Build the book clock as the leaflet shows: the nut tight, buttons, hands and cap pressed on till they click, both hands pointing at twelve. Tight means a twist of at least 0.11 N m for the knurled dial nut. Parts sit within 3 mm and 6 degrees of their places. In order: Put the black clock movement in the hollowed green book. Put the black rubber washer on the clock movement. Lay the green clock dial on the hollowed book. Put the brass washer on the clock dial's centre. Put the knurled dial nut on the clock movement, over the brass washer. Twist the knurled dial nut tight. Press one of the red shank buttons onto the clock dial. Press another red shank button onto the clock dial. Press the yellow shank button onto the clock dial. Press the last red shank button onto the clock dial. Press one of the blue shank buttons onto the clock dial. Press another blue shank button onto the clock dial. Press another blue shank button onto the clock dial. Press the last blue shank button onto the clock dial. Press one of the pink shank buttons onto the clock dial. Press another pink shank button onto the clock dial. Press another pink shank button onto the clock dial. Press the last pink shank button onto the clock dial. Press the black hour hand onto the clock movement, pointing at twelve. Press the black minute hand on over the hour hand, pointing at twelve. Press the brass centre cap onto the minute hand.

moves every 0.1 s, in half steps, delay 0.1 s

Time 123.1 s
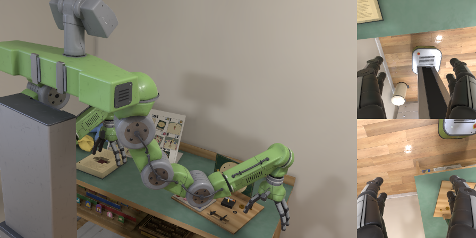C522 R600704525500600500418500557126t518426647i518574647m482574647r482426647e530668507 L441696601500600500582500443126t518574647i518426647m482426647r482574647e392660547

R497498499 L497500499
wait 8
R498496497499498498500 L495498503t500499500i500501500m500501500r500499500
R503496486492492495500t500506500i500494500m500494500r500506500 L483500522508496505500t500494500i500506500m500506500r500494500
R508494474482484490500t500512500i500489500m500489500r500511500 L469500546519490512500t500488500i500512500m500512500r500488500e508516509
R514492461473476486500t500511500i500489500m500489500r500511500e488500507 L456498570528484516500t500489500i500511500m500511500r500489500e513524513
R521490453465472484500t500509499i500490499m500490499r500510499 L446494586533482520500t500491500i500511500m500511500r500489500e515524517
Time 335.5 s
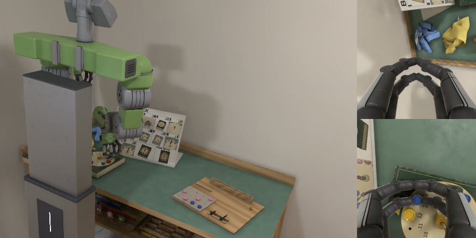C522 R434746690532594490471500404000t518488627i518503625m482516629r482486629e444667629 L381660751524585546446551433000t519504646i518495645m482495646r482504646e375652660

R501498497t500488503i500520505m500510502r500489502
R501496497m500510502r500489502
R504492495i500505501m500508502r500491502
R511476491499504498500
R524460486500512500500m500501500r500499500
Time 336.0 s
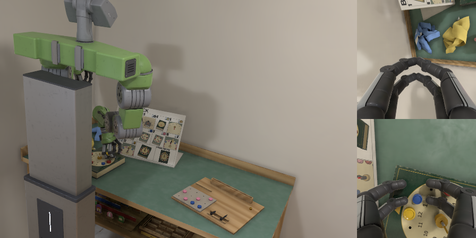C522 R434745690532594490471499404034t518475631i518525630m482526631r482474630e444667628 L381660751524585546446551433000t519504646i518495645m482495646r482504646e375651660

R554466473500528500500m500498500r500502500
R584482457500542500500r500503500e547508470
R603492446499554498500m500498500
R613496440499560498500
R615500434497564499500
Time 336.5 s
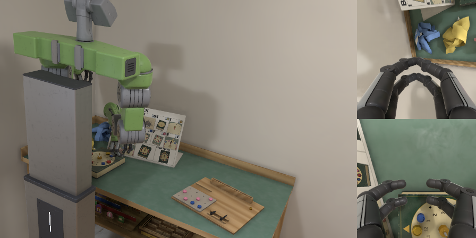C522 R453739681527594480440500420034t518475631i518525631m482526631r482474631e457667618 L381660751524585546446551433000t519504646i518495645m482495646r482504646e375651660

R612500431497564499500
R609502428499564498500
R607504425499564498500
R604504424499564498500
R600504422497564499500
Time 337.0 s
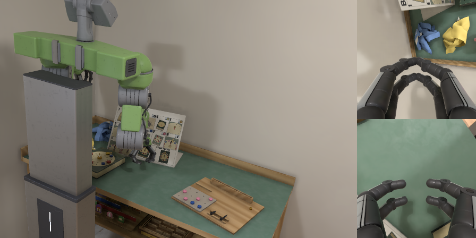C522 R481739662511594468406500466034t518475631i518525631m482526631r482475631e469667605 L381660751524585546446551433000t519504646i518495645m482495646r482504646e375651660

R598506418497564499500
R595506418499562498500e524508458
R594506416499562498500
R591508414499562498500
R589508410499564498500
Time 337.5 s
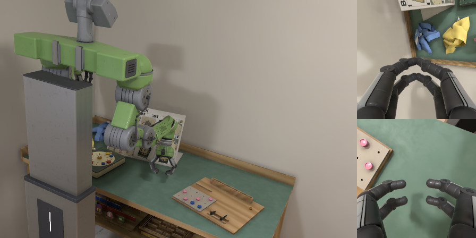C522 R505741642491594467403499522034t518475631i518525631m482526631r482475631e476667594 L381660751524585546446552433000t519504646i518495645m482495646r482504646e375651660

R586510409497564499500
R584510406497562499500
R582510407499562498500
R578512405499562498500
R574514405498560497500
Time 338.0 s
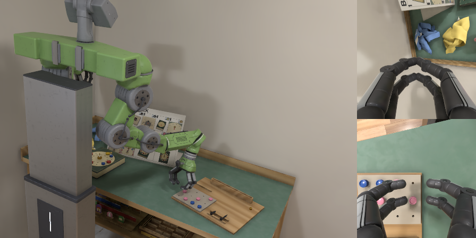C522 R525743621476594476427499568034t518475631i518525631m482526631r482475631e481667590 L381660751524585546446551433000t519504646i518495645m482495646r482504646e375651660

R566514412498554497500
R556516425497546499500
R542516442499534498500
R528516458499524498500
R513510476499512498500
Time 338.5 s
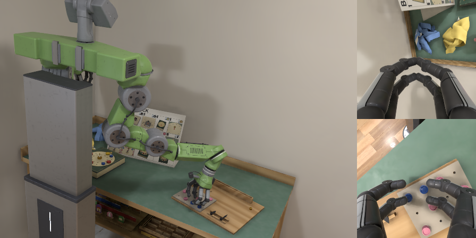C522 R541747600467594489466499594034t518475631i518525631m482526631r482475631e491668585 L382660751524585546446551433000t519504646i518495645m482495646r482504646e375651660

R504504491499504498500
hold
hold
hold
hold
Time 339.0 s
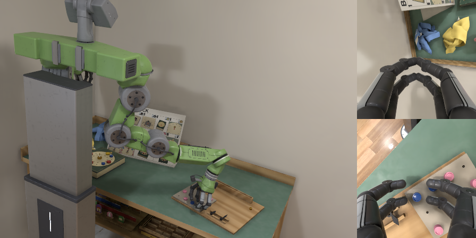C522 R543748598467594490469500595034t518475631i518525631m482526631r482475631e491669585 L382660751524585546446551433000t519504646i518495645m482495646r482504646e375651660

hold
R498500501
hold
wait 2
R501510497t500505500i500494500m500494500r500506500
R500520496t500510500i500489500m500488500r500512500
